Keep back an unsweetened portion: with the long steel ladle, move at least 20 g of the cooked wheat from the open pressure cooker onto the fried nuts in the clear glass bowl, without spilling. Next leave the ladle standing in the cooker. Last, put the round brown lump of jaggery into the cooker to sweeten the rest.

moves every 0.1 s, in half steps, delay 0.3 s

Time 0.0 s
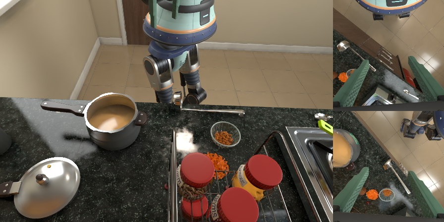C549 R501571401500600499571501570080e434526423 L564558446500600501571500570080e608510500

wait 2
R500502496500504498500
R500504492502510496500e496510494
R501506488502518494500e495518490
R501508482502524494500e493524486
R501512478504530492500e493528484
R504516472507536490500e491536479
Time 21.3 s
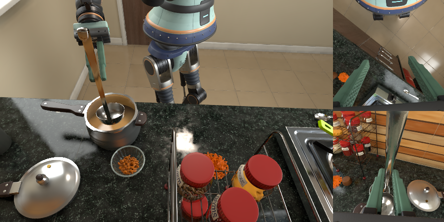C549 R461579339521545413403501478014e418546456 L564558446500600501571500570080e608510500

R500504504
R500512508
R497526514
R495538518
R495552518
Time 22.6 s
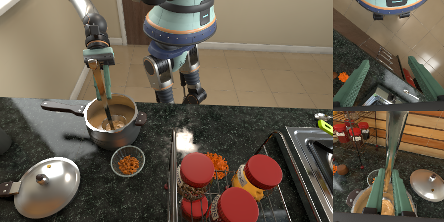C549 R460602344520544413402501478015e416567459 L564558446500600501571500570080e608510500

R503522474
R504516472500502498500
R503512476
R503510482
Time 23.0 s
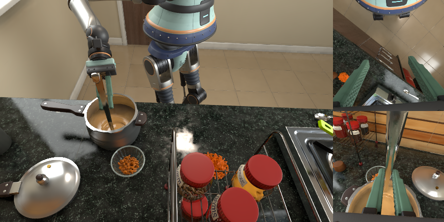C549 R461609340521545413403502478015e416572454 L564558446500600501571500570080e608510500

R503506488
hold
R500500498
hold
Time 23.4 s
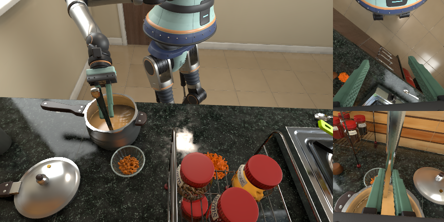C549 R462612336520545413402503479015e417575450 L564558446500600501571500570080e608510500

hold
hold
hold
R500500498500500500512
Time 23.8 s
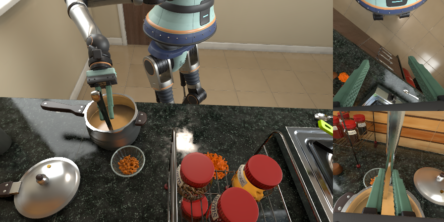C549 R462612335520545413402503479015e417575450 L564558446500600501571500570080e608510500

hold
hold
hold
hold
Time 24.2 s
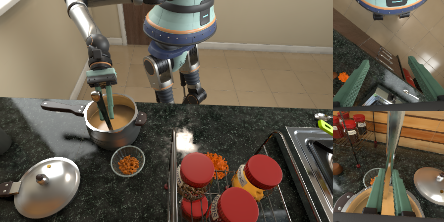C549 R462612335520545413402503479019e417575450 L564558446500600501571500570080e608510500

hold
R505504490
R509510480
R511514477
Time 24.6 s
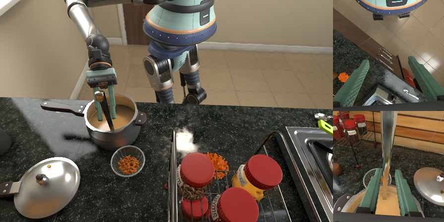C549 R462612335520545413402503479026e417575450 L564558446500600501571500570080e608510500

R509512478
R505506486
R502502496
hold
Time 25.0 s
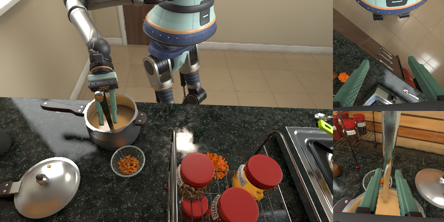C549 R464614331520545413402503479026e417578444 L564558446500600501571500570080e608510500

hold
R500500500500500500474
hold
hold
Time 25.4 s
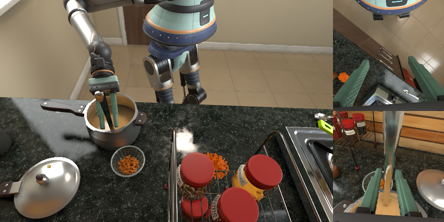C549 R464615330520545413402503479026e418578444 L564558446500600501571500570080e608510500

hold
hold
hold
hold
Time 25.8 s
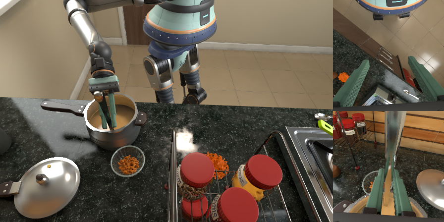C549 R464615330520545413402503479015e418578444 L564558446500600501571500570080e608510500

hold
R498494504
R496486508502500500500e496476504
R493474512504500500500
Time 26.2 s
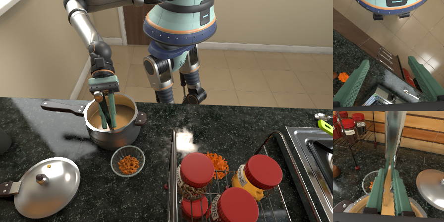C549 R464615330520545413402503479014e418578444 L564558446500600501571500570080e608510500

R495462516506498502500
R495450518508498504500
R495442518510500503500
R497436516508500502500
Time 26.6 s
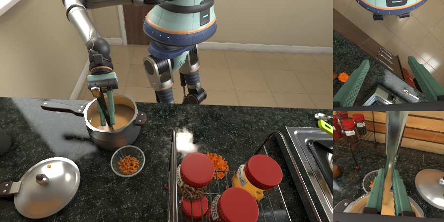C549 R463611332520547414402503479015e416571446 L564558446500600501571500570080e608510500

R497432512506500502500
R500426506
R502428502
R500442500500498500500
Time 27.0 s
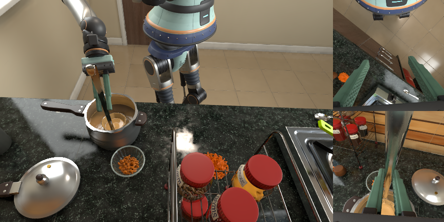C549 R462598335519553417402502478015e416557448 L564558446500600501571500570080e608510500

R498462500
R498480500
hold
hold
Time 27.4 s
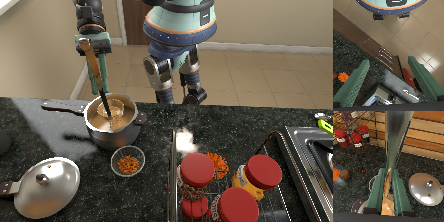C549 R462584336520554418403502478014e417552448 L564558446500600501571500570080e608510500

hold
hold
hold
hold
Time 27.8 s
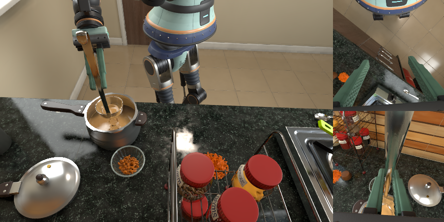C549 R462583336520554418403502478014e417552449 L564558446500600501571500570080e608510500

hold
hold
hold
hold
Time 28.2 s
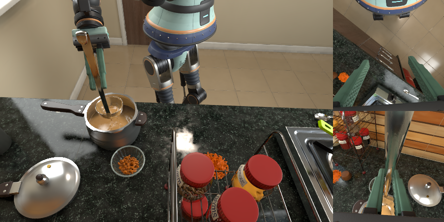C549 R462583336520554418403502478014e417552449 L564558446500600501571500570080e608510500

hold
hold
hold
hold
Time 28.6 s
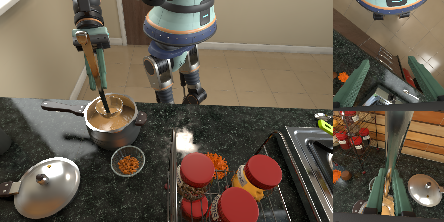C549 R462583336520554418403502478014e417552449 L564558446500600501571500570080e608510500

hold
hold
hold
hold
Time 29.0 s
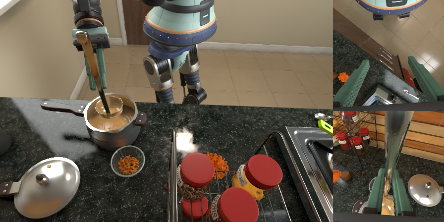C549 R462583336520554418403502478014e417552448 L564558446500600501571500570080e608510500

hold
hold
hold
hold
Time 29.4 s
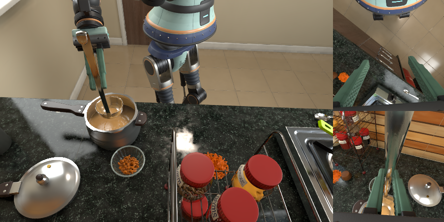C549 R462583336520554418403502478014e417552448 L564558446500600501571500570080e608510500

hold
hold
hold
hold
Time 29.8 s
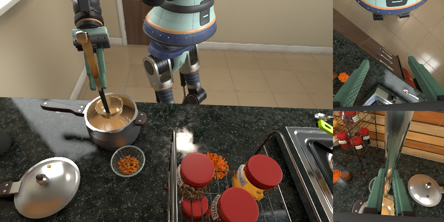C549 R462583336520554418403502478014e417552448 L564558446500600501571500570080e608510500

hold
hold
hold
hold
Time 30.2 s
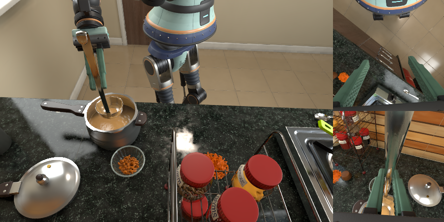C549 R462583336520554418403502478014e417552448 L564558446500600501571500570080e608510500

hold
hold
hold
hold
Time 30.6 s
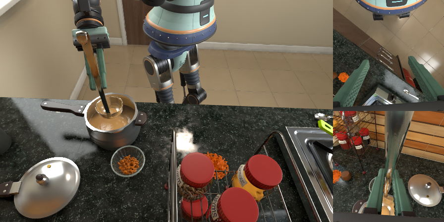C549 R462583336520554418403502478014e417552448 L564558446500600501571500570080e608510500

hold
hold
hold
hold
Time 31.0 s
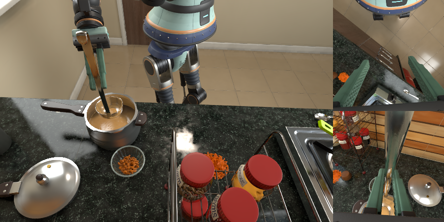C549 R462583336520554418403502478014e417552448 L564558446500600501571500570080e608510500

hold
hold
hold
hold
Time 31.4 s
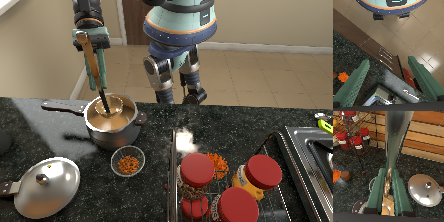C549 R462583336520554418403502478014e417552448 L564558446500600501571500570080e608510500

hold
hold
hold
hold
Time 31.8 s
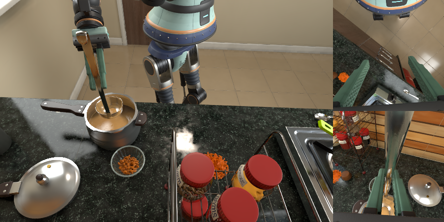C549 R462583336520554418403502478014e417552448 L564558446500600501571500570080e608510500

hold
hold
hold
hold
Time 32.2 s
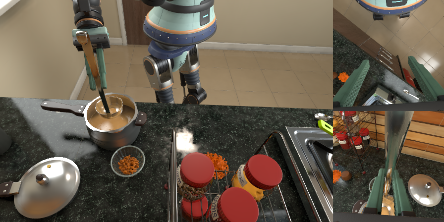C549 R462583336520554418403502478014e417552448 L564558446500600501571500570080e608510500

hold
hold
hold
hold
